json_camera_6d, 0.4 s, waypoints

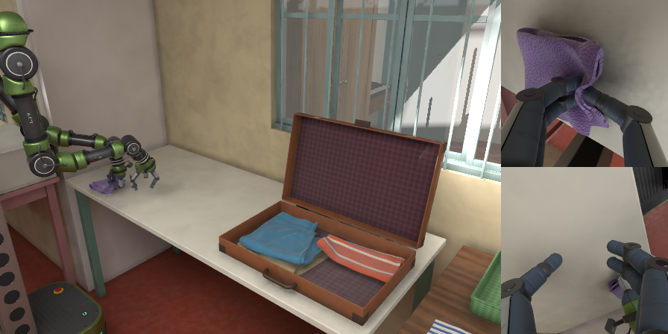R -493 86 1940, -21 80 56, -93 1 -37, 55, tips 0 -37 145, 12 36 147, -12 36 146. L -681 94 2107, -35 69 64, 67 66 -34, 0, tips 0 6 141, 12 -10 144, -12 -10 144. Base. Camera 1699, -2 -92 -39
{"right": {"position": [-0.493, 0.086, 1.940], "rotation": [0.307, 0.595, -0.743, -0.928, 0.015, -0.372], "gripper": 0.055, "thumb": [0.000, -0.037, 0.145], "index": [0.012, 0.036, 0.147], "middle": [-0.012, 0.036, 0.146]}, "left": {"position": [-0.681, 0.094, 2.107], "rotation": [0.652, -0.309, 0.693, 0.672, 0.659, -0.338], "gripper": 0.000, "thumb": [0.000, 0.006, 0.141], "index": [0.012, -0.010, 0.144], "middle": [-0.012, -0.010, 0.144]}, "base": [0.000, 0.000, 0.000]}

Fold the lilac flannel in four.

{"right": {"position": [-0.493, 0.086, 1.941], "rotation": [0.307, 0.595, -0.743, -0.928, 0.014, -0.372], "gripper": 0.056, "thumb": [0.000, -0.037, 0.145], "index": [0.012, 0.036, 0.146], "middle": [-0.012, 0.036, 0.146]}, "left": {"position": [-0.689, 0.068, 2.103], "rotation": [0.652, -0.306, 0.694, 0.680, 0.641, -0.356], "gripper": 0.000, "thumb": [0.000, -0.016, 0.128], "index": [0.012, 0.010, 0.134], "middle": [-0.012, 0.010, 0.135]}, "base": [0.000, 0.000, 0.000]}
